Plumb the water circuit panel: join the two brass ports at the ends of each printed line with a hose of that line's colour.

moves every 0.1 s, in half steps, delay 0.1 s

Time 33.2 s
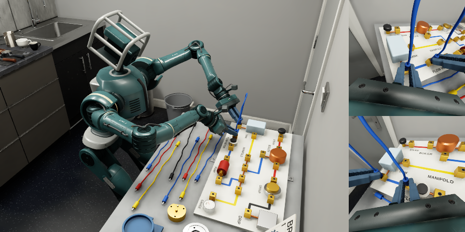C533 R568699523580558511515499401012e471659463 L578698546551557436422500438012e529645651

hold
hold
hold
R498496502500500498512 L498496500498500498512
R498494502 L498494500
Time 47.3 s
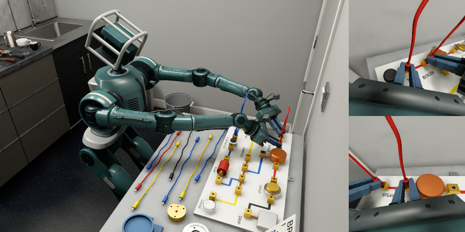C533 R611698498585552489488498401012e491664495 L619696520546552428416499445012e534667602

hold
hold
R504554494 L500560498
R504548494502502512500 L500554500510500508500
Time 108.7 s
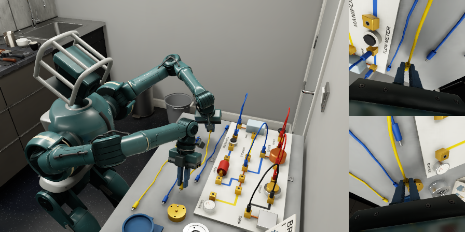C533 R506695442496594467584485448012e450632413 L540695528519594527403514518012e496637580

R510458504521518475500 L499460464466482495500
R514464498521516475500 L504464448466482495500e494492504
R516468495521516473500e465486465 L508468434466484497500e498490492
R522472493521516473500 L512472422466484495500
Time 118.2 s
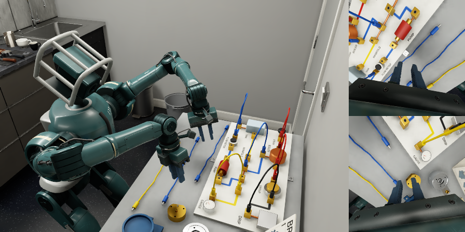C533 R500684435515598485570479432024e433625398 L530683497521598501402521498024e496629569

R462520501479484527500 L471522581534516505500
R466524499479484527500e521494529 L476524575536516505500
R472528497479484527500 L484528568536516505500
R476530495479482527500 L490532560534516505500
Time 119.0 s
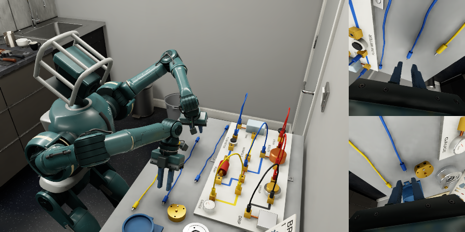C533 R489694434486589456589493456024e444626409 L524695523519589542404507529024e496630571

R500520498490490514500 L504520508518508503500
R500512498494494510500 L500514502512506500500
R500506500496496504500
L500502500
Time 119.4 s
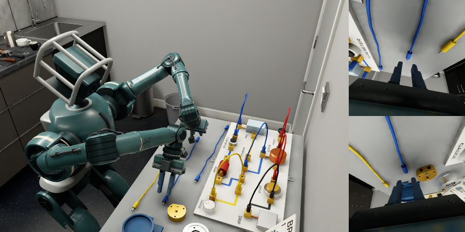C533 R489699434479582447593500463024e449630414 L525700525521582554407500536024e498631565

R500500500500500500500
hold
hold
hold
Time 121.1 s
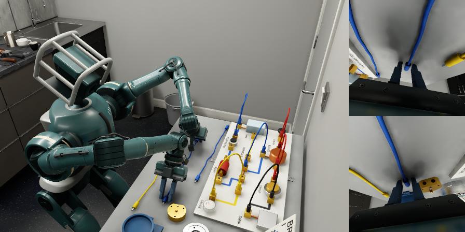C533 R490709436479582446593500464024e452635415 L525709525521582554407500536024e500635564

hold
hold
R500502500500500500476 L500504500500500500476
hold
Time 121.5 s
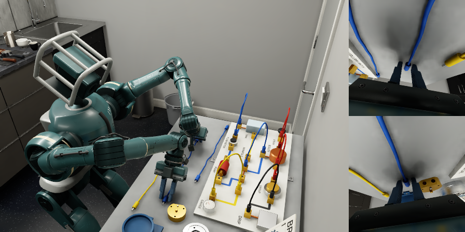C533 R490709436479582446593500464020e453635415 L525709525521582554407500536023e500635564

hold
hold
hold
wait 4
R502496500502502496500 L500498500496498500500
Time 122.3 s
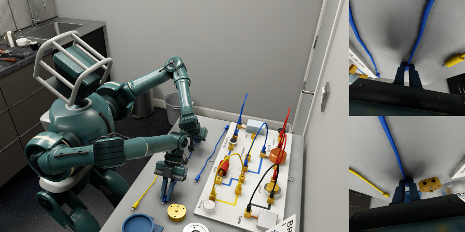C533 R490709436479582446593500464012e453635415 L525709525521582554407500536012e500635564

R502490500506504492500 L500490500490496500500
R500476500510508488500 L500476500484494499500
R498466502512510484500 L498466498478490497500
R502458502517514479500e463468469 L500456494474486497500e481484543
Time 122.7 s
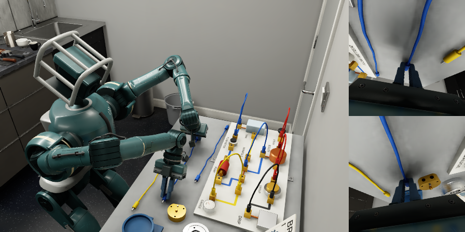C533 R490705436483586452591496460012e450633413 L525705525520586547406504533012e499635568

R504452502519516475500 L500452490470486497500e479484543
R510452504521518475500 L505452482466486497500
R516454506521518473500 L511454474466484497500
R526458507521516473500 L521456465466484497500
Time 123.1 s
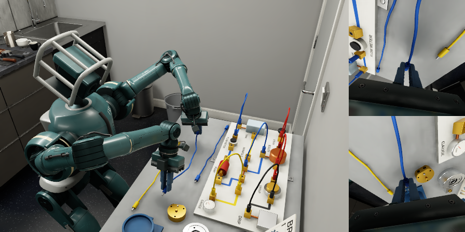C533 R492695436495594466584486448012e442627406 L525695522518594528403512520012e495632577

R532460507521516473500 L527460457466484497500
R540464509521518473500 L534466449466484497500
R546468511521516473500 L538470443466484497500
R550476516521516473500 L540474435466484495500
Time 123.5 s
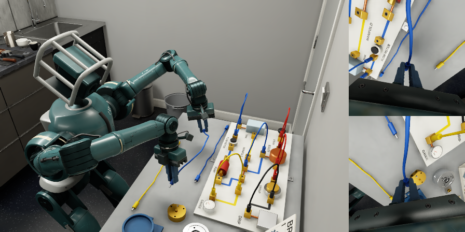C533 R499687438511598481573479435012e436625400 L532687512518598505402518504012e494632579

R553480518523518473500 L542478431466484495500
R555486520523518473500 L542486427466484495500e511504476
R559490522521516473500 L542490423464486495500e511506474
R559494526519516473500 L540494421466486497500
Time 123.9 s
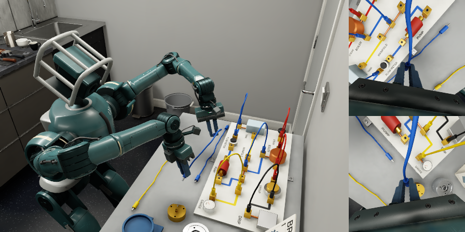C533 R512682443532595496557477421012e436627398 L542682495522595480403520486012e497634573

R559496528521516473500 L541498419466484497500
R559498526523518473500 L541500417464484495500
R559502526521518473500e512506506 L541502419464484495500
R557506526521516473500 L540504425466484495500
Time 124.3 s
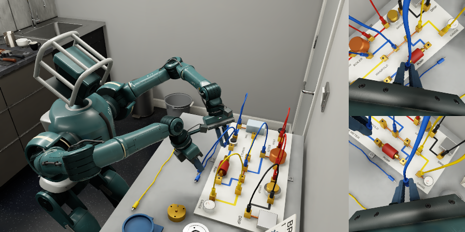C533 R525682448550586504542480411012e438629399 L551682477528587460406516469012e501638566

R553508524521516473500 L538508429466484495500
R549512518521518473500 L536514435464484495500
R546518513521518473500 L536520443464484497500
R538524509521518473500 L533524455466486497500
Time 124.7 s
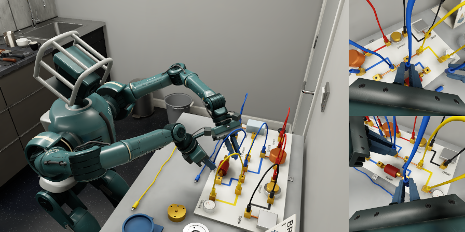C533 R536685453568573510527488404012e441632400 L559685463537573443411509455012e504644561

R530524505519516475500 L527526465468486495500
R518522503517512479500 L517522477474488495500
R512518500513510482500 L510518486480490497500e502508502
R506512500508508488500 L506514494486494500500e500502502
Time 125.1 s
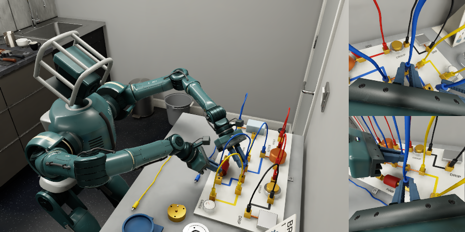C533 R541689454579561511517495402012e443636399 L564689458544561434416503447012e505648561

R502506498506504494500 L502508498492498500500e500502504
R500502498502502498500
L500502500
hold
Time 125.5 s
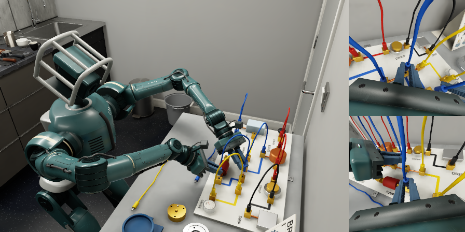C533 R541690453581557510514498401012e443639398 L564691457545557432417500445012e505648561

hold
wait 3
R500502502 L498502500
R500506502 L498504500
R500512504498500500500 L496510498
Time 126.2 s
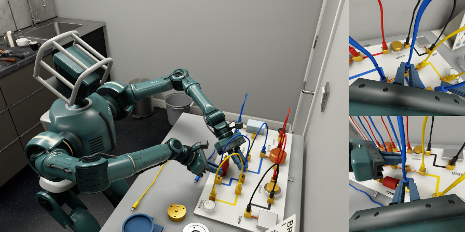C533 R541691454581557510514498401012e444640398 L564691458545557432417500445012e505648561

R500516504 L494514498
R502516502 L496514498
R502514500 L498514498
R500514500 L500514500
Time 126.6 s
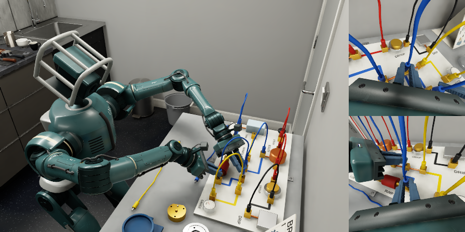C533 R542694454581557510514497401012e445642398 L563694457545557432416500445012e506649561

R500514500e504502504 L500514500
R500514500 L500512500
R502514500 L500514500
hold
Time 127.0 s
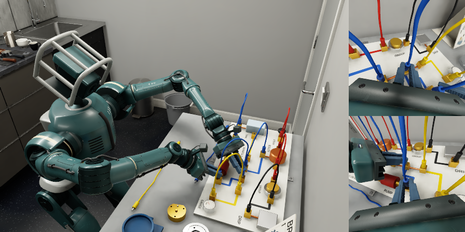C533 R541695454582556510514497401012e445642398 L563695457546556431416500445012e506650561

hold
R502516500 L502516502502500504500
R502518498500500504500 L502520502504498504500
R502524498 L502528502506498504500
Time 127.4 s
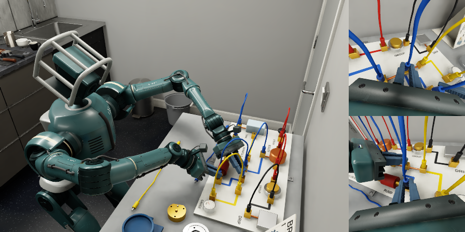C533 R541695454582556510514497401012e445642398 L563695457546556431417500445012e506650561

R502530496500500506500 L502536504508500506500
R502534496500502508500 L504540506508500506500
R502540494500502510500 L504550508510498508500
R502548492500500512500 L506558508512498508500
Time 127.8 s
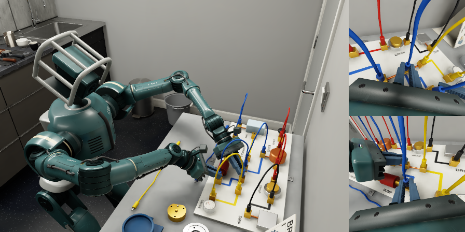C533 R541696454582556510514497401012e445643398 L563696457545557431417500445012e506651560

R502552492 L506566510514498510500
R502556490498502514500 L506568510
R502556490 L506564512514498510500
R502550490 L506566512516498510500
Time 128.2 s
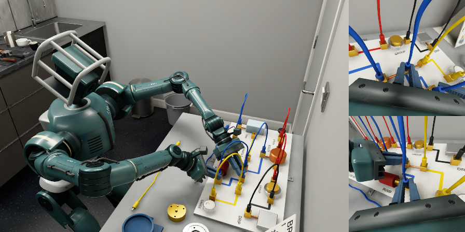C533 R541698454582556511515497401012e446644398 L563698457545557431417499445012e506652560

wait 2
R502546490 L506560510514498510500
R502540492498502512500 L506554510
R502532494498502510500 L504542508510498506500
R502522496498502508500 L504528506508498504500
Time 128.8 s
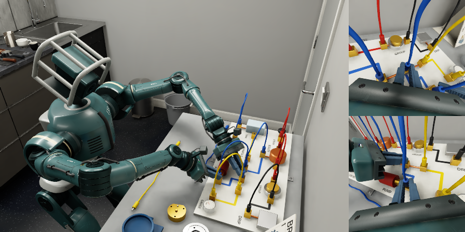C533 R541698454582556511515497401012e446644398 L563698457545557431416499445012e506652560

R502512498498502506500e502490506 L502516504506498504500
R502502498500502502500e500488506 L500504502502498502500
R502496500e500492504 L500496500500500500500e498488500
R502492500500500500500e500496502 L500492500
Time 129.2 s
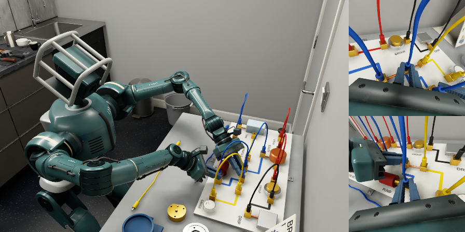C533 R541698454582557510514497401012e445643398 L563698457545557432417499445012e506651561

L500490500
hold
L500490500498500498500
hold
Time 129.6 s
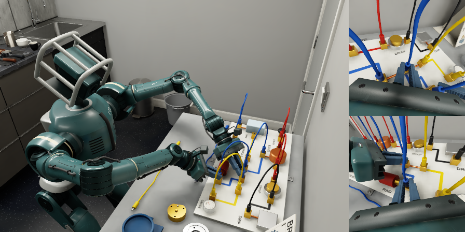C533 R541698454581558510514497401012e445643398 L563698457545558432417499445012e506650560

hold
R498498500500500500500 L498498500500500500500
hold
hold
hold
L498498500500500500500
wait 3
R498498500500500500512 L498498500500500500512
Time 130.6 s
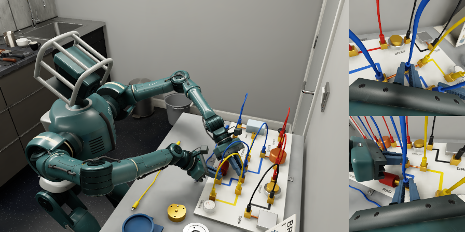C533 R541698454581558510514497401012e445643398 L563698457544559432417499445012e506650560

R500496500500500498500 L498496500498500498500
R500494500 L500500502
hold
R500502500
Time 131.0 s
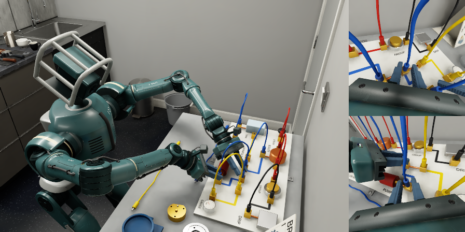C533 R541697454582557510514497401024e445643398 L563696457545557432417500445024e506650560

R494500500498498504500 L496502506504502502500
R486496498496496506500 L494498512508504502500
R478486497492494510500 L487486520514506500500
R470480495490492516500 L483478525520508501500
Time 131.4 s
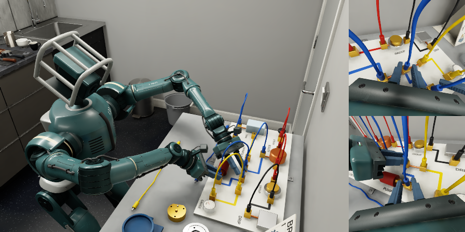C533 R539696454580560510516495401024e444639398 L562696459543561433415501447024e505649562

R466472495485488522500 L479470527526510503500
R464468495481486525500 L475468527532514503500
R464466493481486525500 L469466525534516503500
R460466493481484527500e484466509 L465466529534516503500
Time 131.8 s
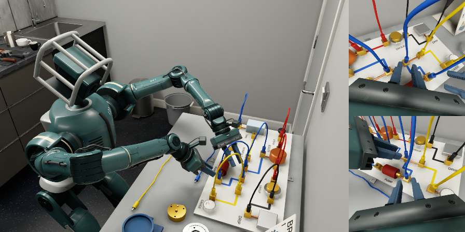C533 R533690453570571509525488404024e440632399 L558691464538572442412509454024e504644563

R450470490481482527500 L459470535534516503500
R440474490479482527500 L451474542536516503500
R432482484479484527500 L442480548536516503500
R425488480479484527500 L436488554536516503500
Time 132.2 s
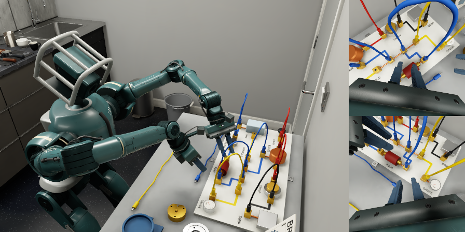C533 R521683450551586504541480411024e435625400 L547683472529587461406517470024e500635563

R421494477481484527500 L434496560536516503500e479466517
R417498477481484527500 L430498562536516503500
R415502475479484527500 L428500564536514503500
R415504473479484529500 L428506566536514503500
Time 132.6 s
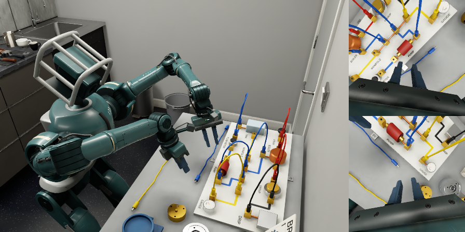C533 R503682446533594496555477420024e429622397 L532682485523595481403521487024e496629567

R415506473479484529500e476484495 L430508566536516503500
R415510473479486527500e476484497 L432510564536516503500
R417514473479486527500e480490495 L434514562536516503500
R421518471481484527500e486496496 L436518558536514503500
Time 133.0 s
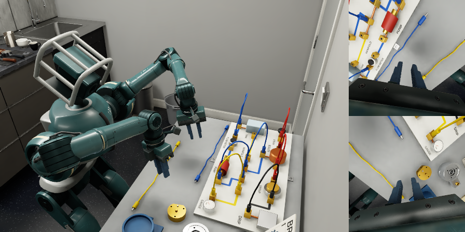C533 R487683441516598486567478429024e425620396 L519683497521598502402521502024e493626570

R427522472481484527500 L442522556536514503500
R433524474479484527500 L448526552534516503500e492486490
R443526474479484527500 L459530545534516503500
R455528475479486527500 L471530537536516503500
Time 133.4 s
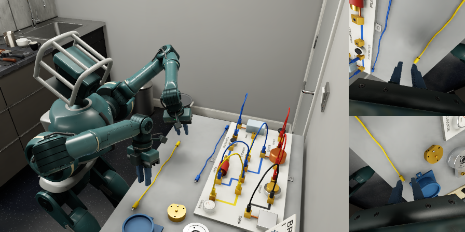C533 R470688434497595470580484443024e423619395 L505688511521594527403516521024e491622569

R469534473479486527500 L483532529536516503500
R479534475481484527500 L493536522534514503500
R489530482483486525500 L500534514530514503500
R494528488485488522500 L502528508526512503500
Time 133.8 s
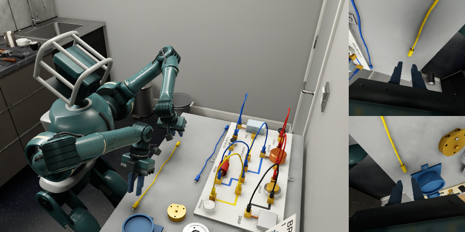C533 R463695429483588455589494454024e430621398 L502695517523584548406506534024e494623559

R498520494490492516500 L502520504520508503500
R500512498492494510500 L500514500512506500500
R500506500 L500506500506502500500
L500502500502500500500
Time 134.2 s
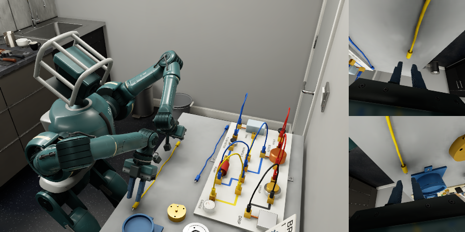C533 R463699428477582448591500459024e434623401 L502699517525578557408501540024e495624554

hold
hold
hold
R502506502 L498508500
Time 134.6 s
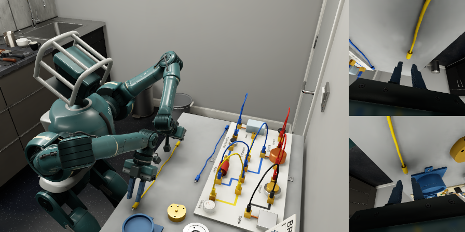C533 R463699428477582447591500459024e435623401 L502699517525578558408500540024e495624553

R504514506 L498516500
R506522508 L500522500
R506526508500498500500 L500526500
R504526504e514508508 L500524500
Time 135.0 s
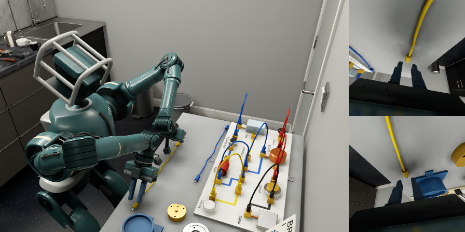C533 R464703429477582447592500460024e438625403 L502704517525578558408500540024e497626552

R502522502e510506506 L500520500
R502520502e508506502 L500516500
R500518500 L500516500
R500512500 L500512500
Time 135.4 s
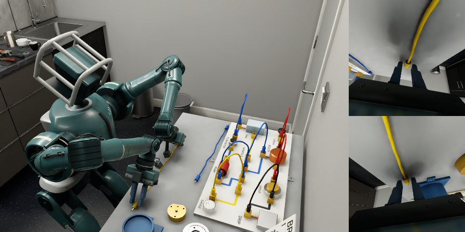C533 R464708429477582447592500460024e440626404 L502708517525578558408500540024e498628550

R500508500 L500508500
hold
hold
R500502500502500500476 L500504500500500502476
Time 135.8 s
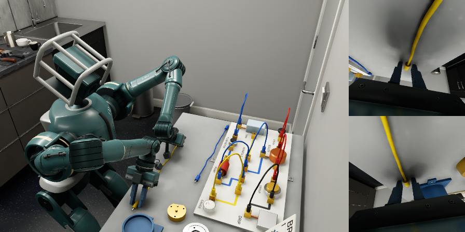C533 R464709429477582447592500460024e440627404 L502708517526577558408500540024e498629550

hold
hold
hold
hold
